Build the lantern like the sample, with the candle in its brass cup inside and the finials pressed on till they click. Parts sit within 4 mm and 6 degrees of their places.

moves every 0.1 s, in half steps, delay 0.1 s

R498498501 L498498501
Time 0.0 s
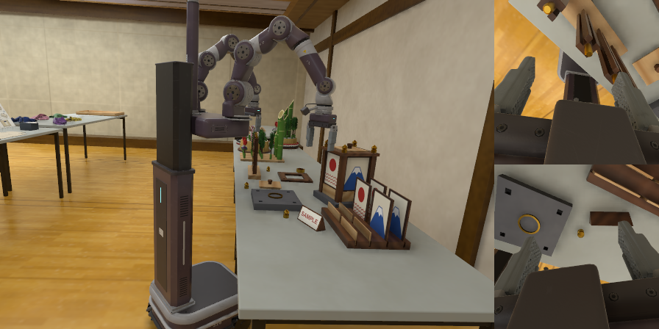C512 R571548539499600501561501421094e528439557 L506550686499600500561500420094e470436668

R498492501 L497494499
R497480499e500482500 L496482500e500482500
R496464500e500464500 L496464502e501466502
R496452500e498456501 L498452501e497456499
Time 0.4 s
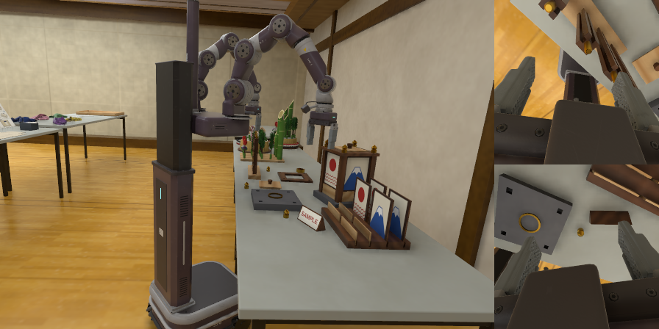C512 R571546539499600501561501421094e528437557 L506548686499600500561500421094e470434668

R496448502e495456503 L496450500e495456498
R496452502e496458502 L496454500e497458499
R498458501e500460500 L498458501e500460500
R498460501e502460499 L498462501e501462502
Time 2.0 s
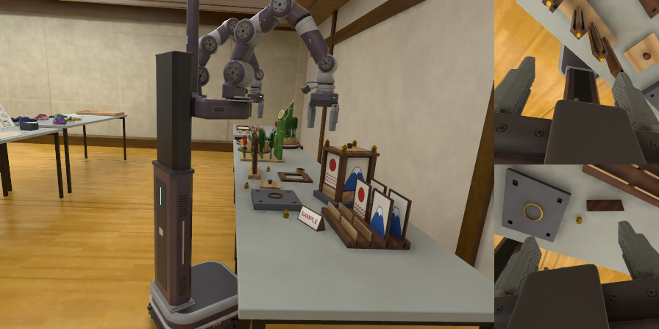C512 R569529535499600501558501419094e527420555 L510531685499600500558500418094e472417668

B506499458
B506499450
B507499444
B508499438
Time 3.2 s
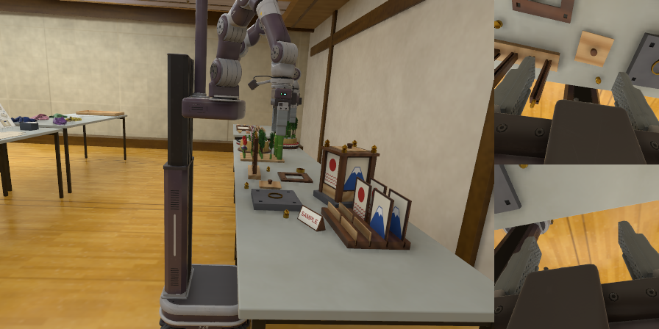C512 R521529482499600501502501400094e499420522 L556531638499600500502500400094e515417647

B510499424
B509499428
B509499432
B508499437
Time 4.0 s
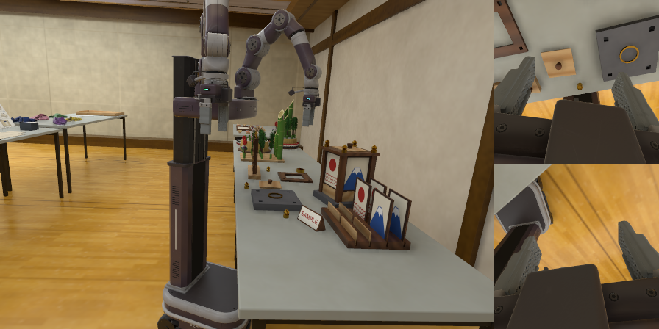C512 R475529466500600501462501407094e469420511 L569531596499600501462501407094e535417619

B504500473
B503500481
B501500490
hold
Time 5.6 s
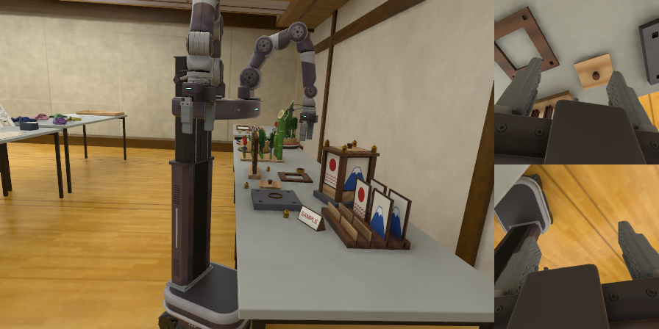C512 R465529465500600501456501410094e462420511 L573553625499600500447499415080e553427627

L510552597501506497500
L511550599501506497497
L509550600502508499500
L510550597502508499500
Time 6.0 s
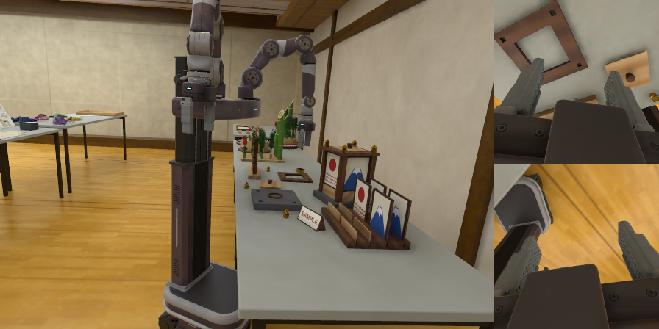C512 R465529465500600501456501410094e462420511 L575564646499600500443499418074e562437642

L510550597502506499500
L510550597501506497500
L513550598501506497500
L513550598502506499497
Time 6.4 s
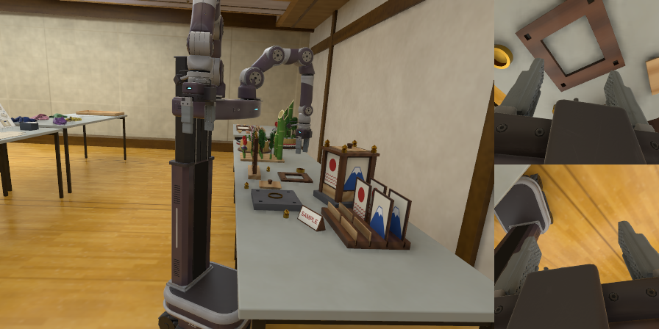C512 R465529465500600501456501410094e462420511 L577576666499600500439500421074e566448660

L513550598502506499497
L510548597502508499500
L511550599502508499500
L510550597502506499500
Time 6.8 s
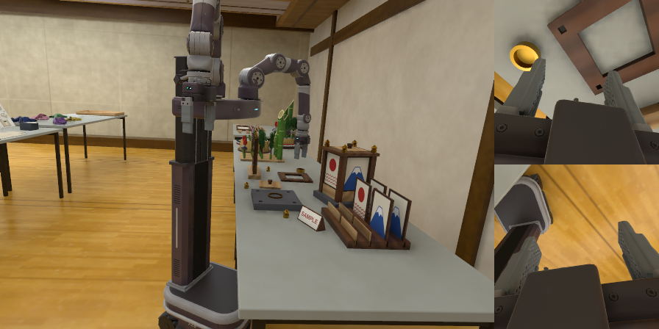C512 R465529465500600501456501410094e462420511 L579586684499600500435499424071e566461676

L509550595502506499500
L509548593502506499500
L507540576502506499500
L504528556
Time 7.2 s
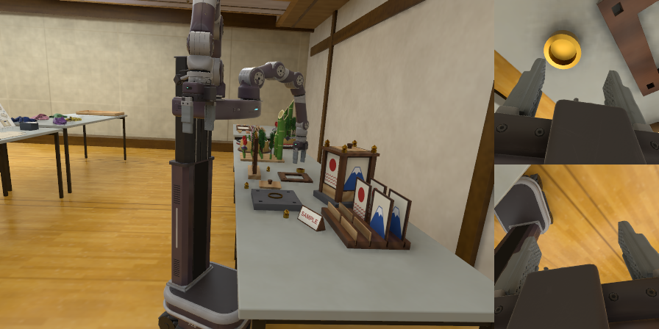C512 R465529465500600501456501410094e462420511 L582598705499600499431499427071e561476688

L504514531
hold
hold
hold
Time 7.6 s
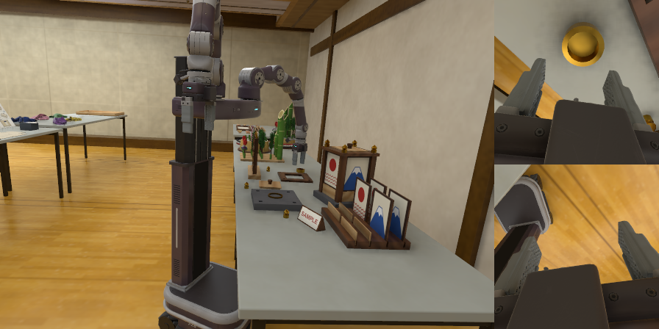C512 R465529465500600501456501410094e462420511 L583602712499600500430499428071e559483691

hold
hold
hold
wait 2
L504496494500516500500
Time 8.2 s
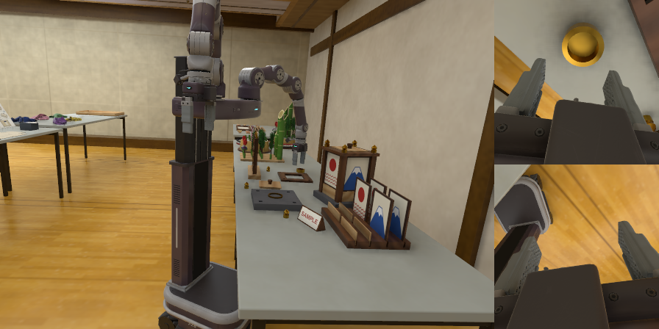C512 R465529465500600501456501410094e463420511 L583602712499600500430500428071e560482691

L509496487500530500500
L512498483500534500500
L510498484499532498500
L510498484499532498500
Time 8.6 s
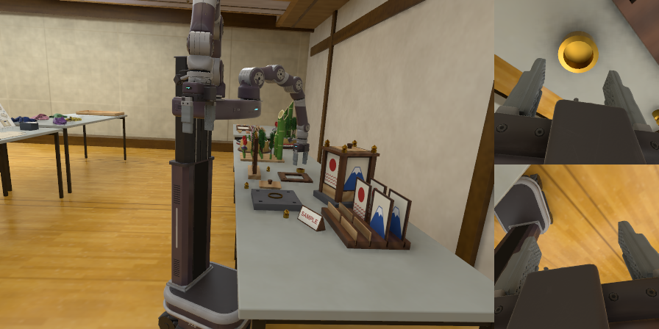C512 R465529465500600501456501410094e463420511 L585602710500600500417500444071e561482689

L510498484500530500500
L505498491500520500500
hold
hold
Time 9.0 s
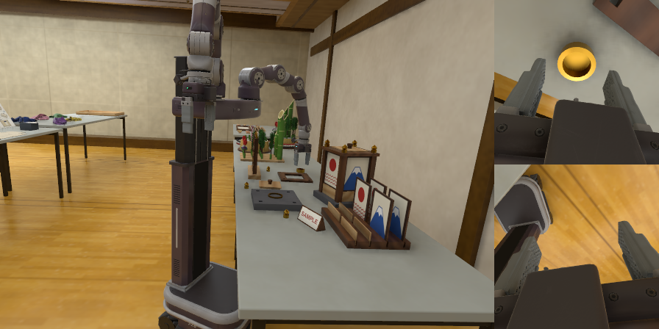C512 R466529465500600501456501410094e463420511 L586602707500600500408500460071e562482687

L497520499500498500500
L497542499
L500546500
L500538500502498499500
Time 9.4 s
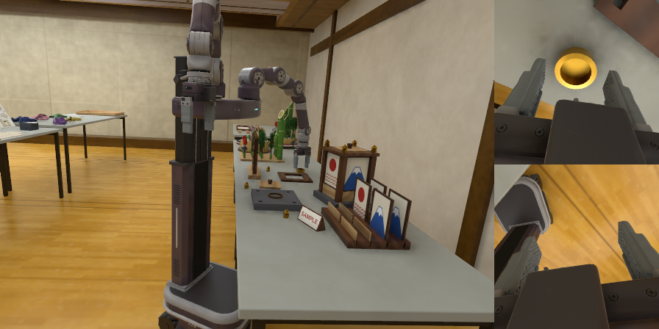C512 R465529465500600501456501410094e463420511 L586608707500600500408499460071e562487687

L497522499
hold
hold
hold
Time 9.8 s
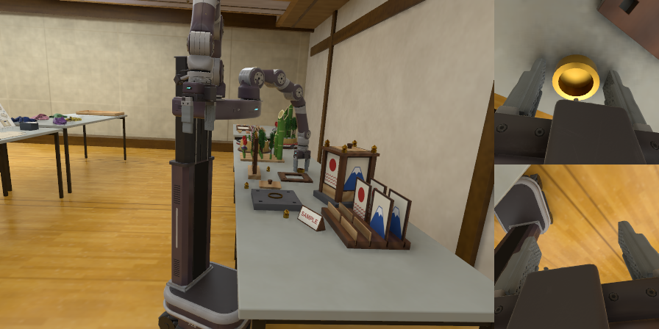C512 R466529465500600501456501410094e463419511 L586612707500600500409500459071e562492687

hold
L500498500500500500460
L500498500500500500460
L499498498500500500460
L497498499500500500490
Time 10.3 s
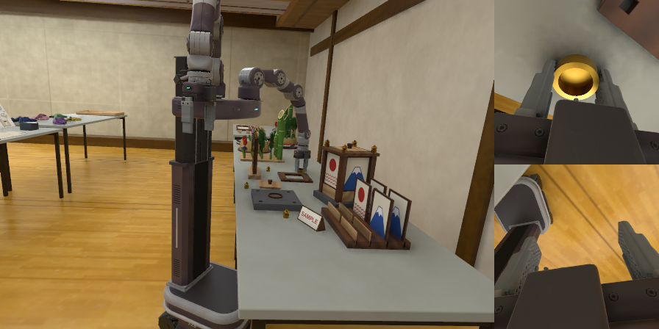C512 R465529465500600501456501410094e463420511 L586612707500600500409500459050e562492687

L498498501500500500490
L498498501500500500490
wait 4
L499478498
L497454495
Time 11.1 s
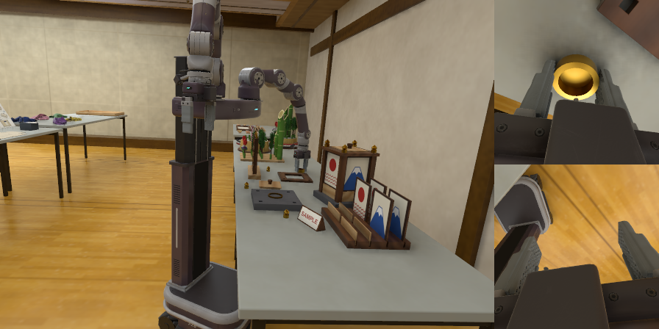C512 R465529465500600501456501410094e463420511 L586612707500600500409500459050e562492687

L491440476
L482438453
L471458425
L465484406
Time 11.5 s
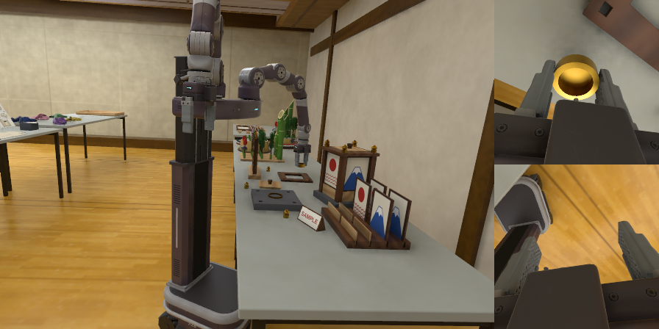C512 R466529466500600501456501410094e463419511 L585601702500600501409501459050e563478685

L463496398498498501500
L463498398
L462500396e515490438
L463500398e509496430
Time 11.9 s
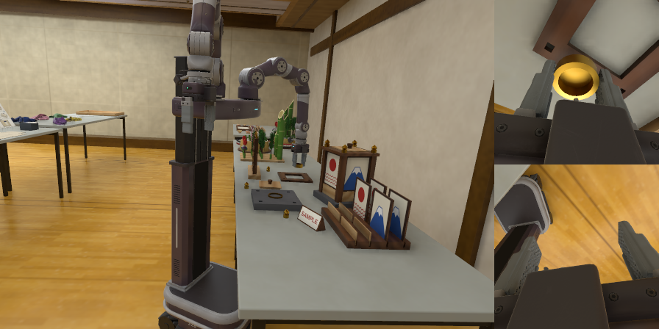C512 R466529465500600501456501410094e463419511 L577598681500600500409500458050e567472675

L460498397500498500500e505498422
L460498397
L461498394
L463500398
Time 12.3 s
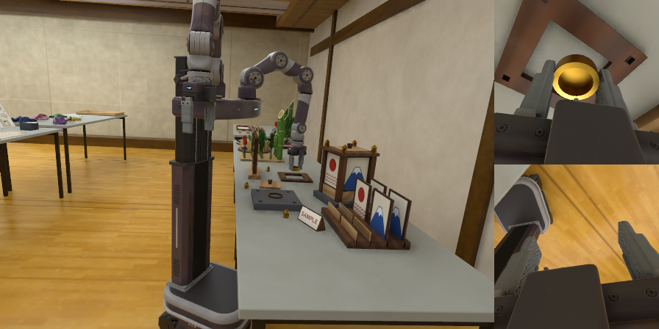C512 R465529465500600501456501410094e463419511 L569598658500600501410501457050e569471658

L463500398497498499500
L462498396
L462498396
L462500396
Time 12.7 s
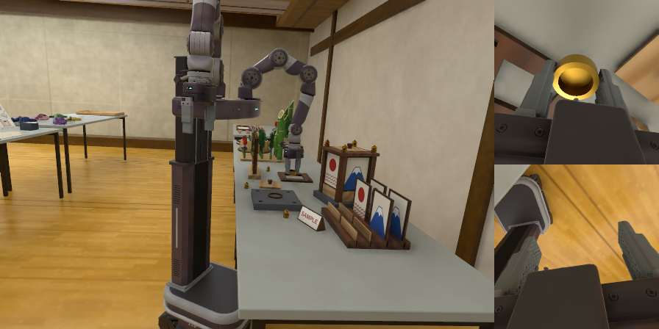C512 R466529465500600501456501410094e463419511 L561598636501600501410501456050e570472634

L460500397496498502500
L460498397
L463498398
L464498400
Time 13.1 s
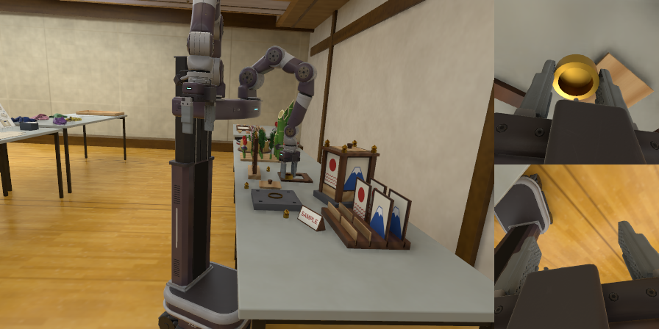C512 R465529465500600501456501410094e463419511 L553598613500600501410501455050e562472607

L461498399
L461498399496498502500
L464500400
L463500398
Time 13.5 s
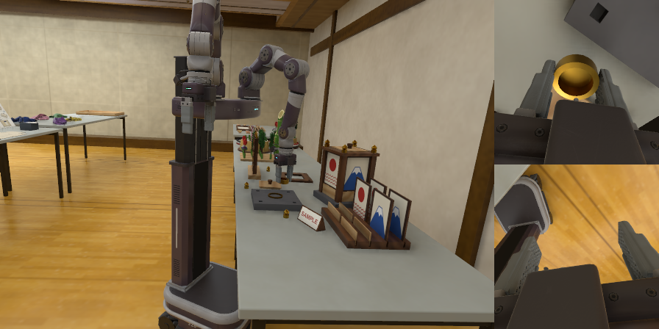C512 R465529465500600501456501410094e463419511 L545598591500600501411501455050e548471587

L463498398
L466498403498498501500
Re501500497 L472498416e450508477
L478500440
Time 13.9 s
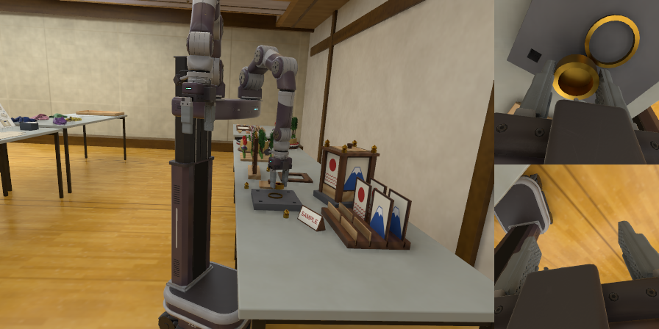C512 R465529465500600501456501410094e463419511 L537598569500600501411500454050e534471575

L489498468
L496498491
hold
hold
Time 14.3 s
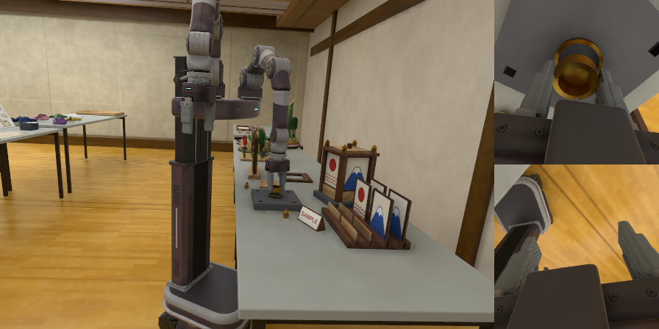C512 R465529465500600501456501410094e463419511 L534599561500600500411500454050e529473573

hold
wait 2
L500498504
hold
L499498503
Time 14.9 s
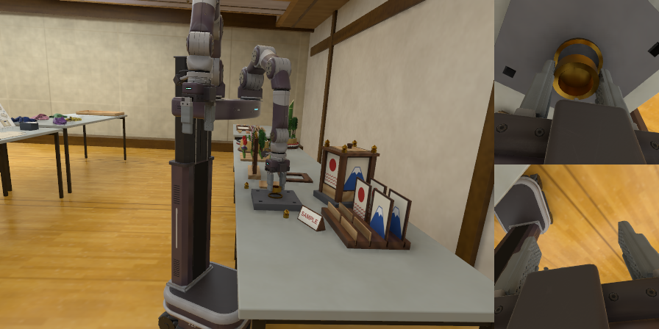C512 R465529465500600501456501410094e463419511 L534599561500600500411500454050e529473573

hold
hold
L500508496
L500518491
L499512494
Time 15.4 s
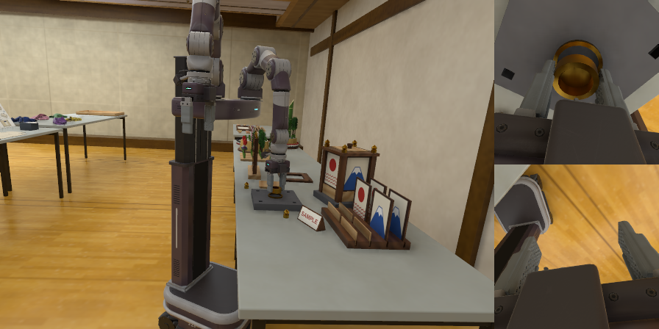C512 R465529465500600501456501410094e463419511 L534600560500600501411500454050e529474573

hold
hold
hold
L499502503
L501506502
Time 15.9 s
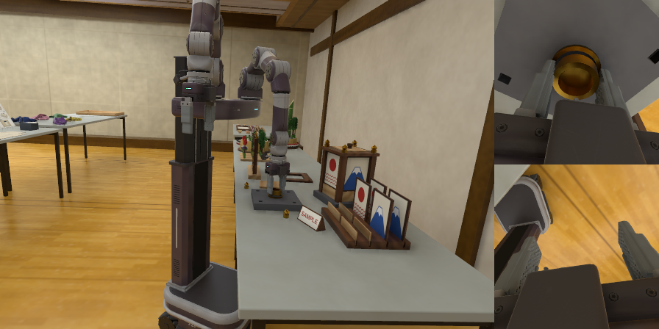C512 R465529465500600501456501410094e463419511 L534601559500600500411500454050e529476572

L501506502
L499504503
L499506503
L499508503
